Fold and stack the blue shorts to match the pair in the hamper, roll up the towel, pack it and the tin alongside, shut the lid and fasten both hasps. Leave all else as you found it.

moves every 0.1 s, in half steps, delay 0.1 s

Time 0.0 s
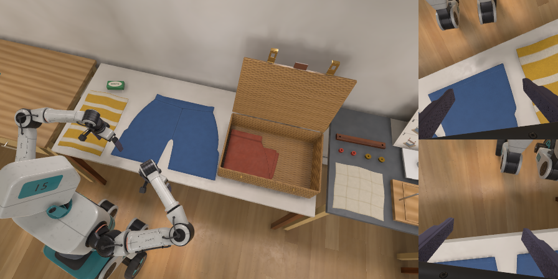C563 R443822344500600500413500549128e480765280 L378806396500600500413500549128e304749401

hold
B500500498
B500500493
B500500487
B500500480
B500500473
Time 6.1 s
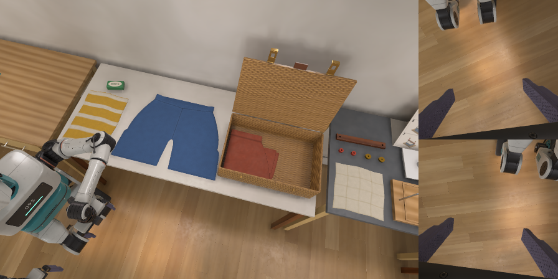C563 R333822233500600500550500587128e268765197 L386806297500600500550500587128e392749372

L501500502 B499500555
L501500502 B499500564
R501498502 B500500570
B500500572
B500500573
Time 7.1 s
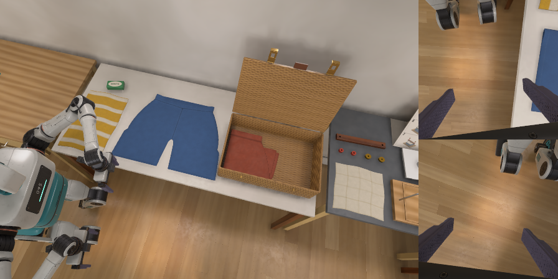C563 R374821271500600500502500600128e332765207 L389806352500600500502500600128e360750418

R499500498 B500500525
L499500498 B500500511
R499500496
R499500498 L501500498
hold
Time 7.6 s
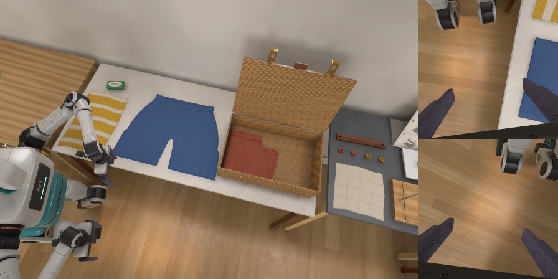C563 R377822276500600500496500600128e342765211 L388806358500600500496500600128e353750424

L500500500
hold
hold
R510500539500514500494 L513504542503492495494
R518498576500528500488 L525508584503484489488
R520498592500532500500 L529510602503480487500
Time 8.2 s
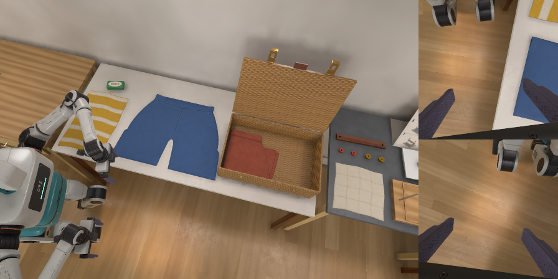C563 R378821282500600500504500600128e344764213 L390807364503600502492499600128e352750426

R518498588500532500482e554474570 L528508596505480486482
R516498585500532500500e546472571 L527508592507480488500
R516498585502532499493 L527510592505480488491
R514498583502532499500 L527510592505480486500e462512545
R512500582502532499494 L526510590507480486494e461510541
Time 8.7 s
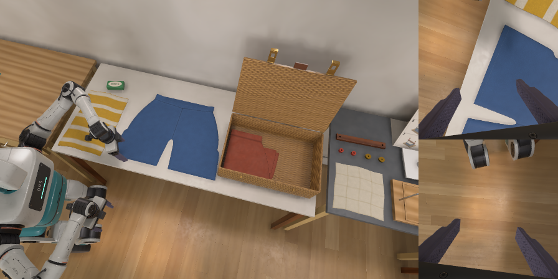C563 R383821303500600500531501595104e358758233 L396809388513599506475497597104e342755443

R511500578499532498500 L525510586507480486500e466514536
R511500578499530498494 L525512584505480488494e468518534
R508498577502530499500 L523512585505480488500
R507500573502532499494 L524512583505480486494
R507500571502532499500 L523512579505480486500
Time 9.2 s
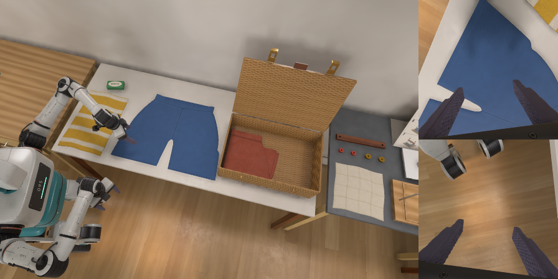C563 R385821327499600499561501579086e366754253 L404812415524596515455497589086e332759453

R504500569502532499494 L521512577507480486494
R504500567501532498500 L522512575507480486500
R503500565502530499495 L522512573505482488495
R503500564511528501500 L522514573506482490500
R502502560519526503496 L521514569508484492496e489506507
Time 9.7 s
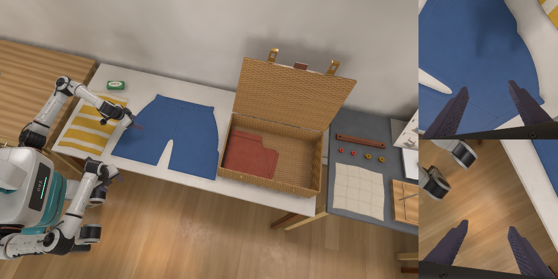C563 R386821344499600500580501560075e367753272 L409815434531592524440500580075e326764458

R499504558521524503500 L518514568509486494500
R495506559521522503496e502506506 L518512568509486494496
R494506562523524502500e503506503 L518516568509484494500
R493508558524524504495e504510501 L520516565509484494495
R490510556524522504500 L519516563507486494500
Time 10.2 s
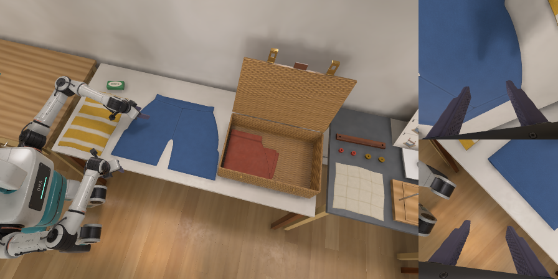C563 R385822363499598521593493536062e368755275 L415820455532587536428498569062e324767460

R490512556522524504496 L517516562507486494496
R488512557521524503500 L517516562509484494500
R485514554521524503495 L518518559509484494495
R483514552524524504500 L517518557509486494500
R483516552524524504496 L517518556509486494496
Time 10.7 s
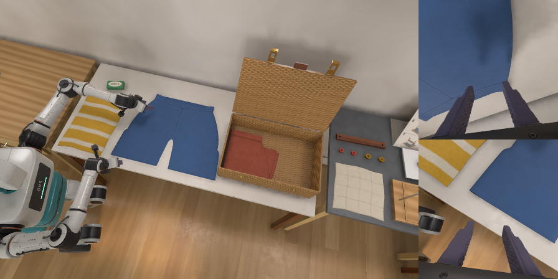C563 R381826378502591540599492512053e369758276 L419825472531583547418498558053e326769460

R482516550521524503500 L515518554509486494500
R478516549521524503495 L515518554507486494495
R478516547521524503500 L514518552507486494500
R477518546522524504496 L513520550509486494496
R476518544524524504500 L513520548509484494500
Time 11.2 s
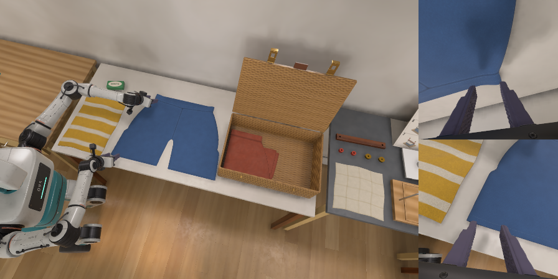C563 R376830392511582557599495488040e369758279 L423830487528578556411499546040e330772458

R475518540522522504500e489484530 L512518544507486494500e522504488
R481510524513514503500e492488523 L507510525505492497500
Re498496507 L502502508
hold
L500500500
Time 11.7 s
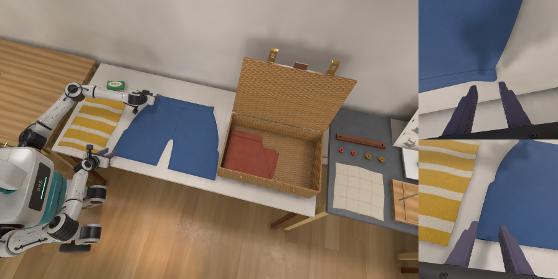C563 R371833398517574565597500475040e367756285 L425833494525574562408500538040e334773456

hold
hold
R504522515 L506522515
R508544529 L510544530
R508548531 L508548531
R506536521 L508536521
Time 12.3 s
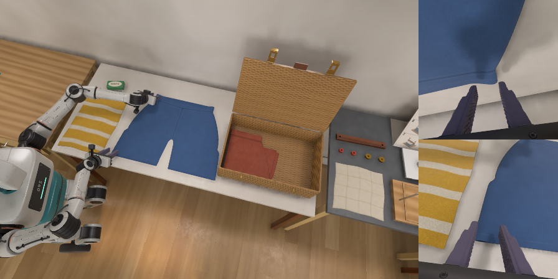C563 R372838401517574565597500475040e368759289 L426838498525574562408499538040e335775455

R503524510 L505524511
R502518506 L501518504
R501514502 L499514502
R500512500e499502504 L501512502
R500508500 L501510502
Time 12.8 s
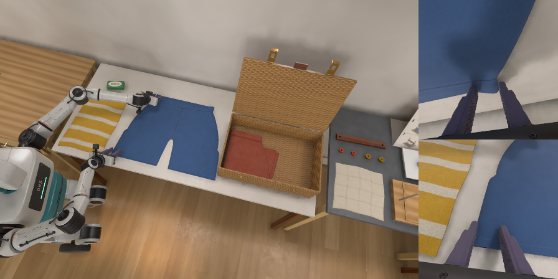C563 R373845405517574565597500475040e368765292 L427845501525574562408500538040e337778454

R500506500
hold
hold
R501506502498500501490 L500508500498500501490
R501506502499500502490 L500506500498500501490
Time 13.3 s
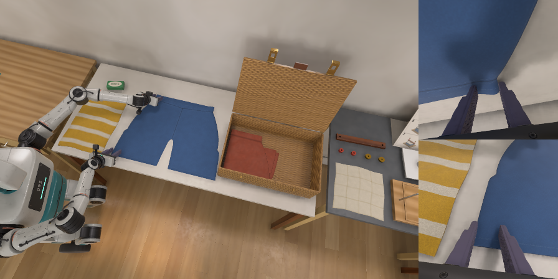C563 R373846405517574565597500475040e368765293 L427845501526574562408500538040e337779454

R500506500501500502490 L500506500501500502490
L500506500501500502500
hold
R498506501498500501503 L497506503499500502503
R498506501498500501495 L497506503499500502495
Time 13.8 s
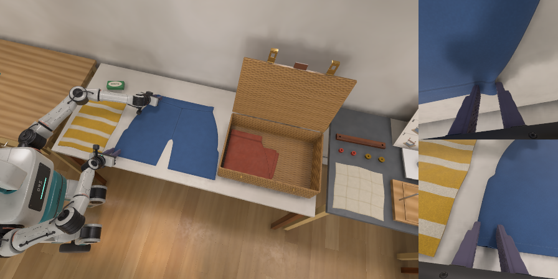C563 R373846405517574565597500475033e368765293 L428845501526574562408500538030e337779454

hold
hold
hold
hold
hold
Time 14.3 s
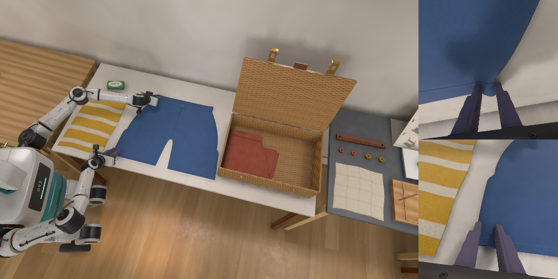C563 R373845405517574565597500475026e368765293 L428845501526574562408500539025e337779454

R498506501499498502492 L499506502500498500492
hold
L499506502501500502500
hold
R499506498498500501494 L497506503501500502494
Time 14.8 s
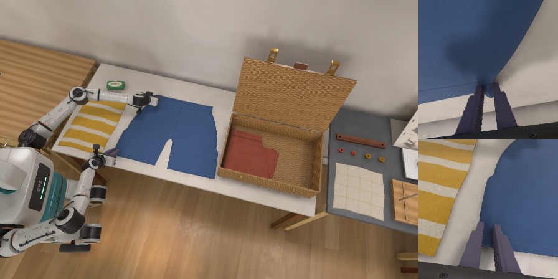C563 R373845405517574565597500475018e368765293 L428845501526574562408501538018e337779454

hold
hold
hold
R498506501498500501495 L497506503499500502495
hold
hold
